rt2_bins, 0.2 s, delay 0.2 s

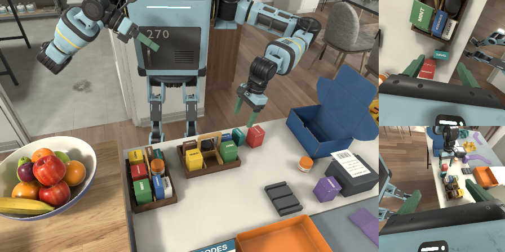R 351 -43 394, 8 81 -58, 91 18 38, 110. L 419 291 134, 12 -21 -97, -91 -41 -3, 81. Base. Camera 1174 62 786, -73 2 -68, 1 100 1

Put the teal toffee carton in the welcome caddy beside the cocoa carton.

0 128 128 128 128 128 128 0 127 128 126 128 129 130 67 128 128 128
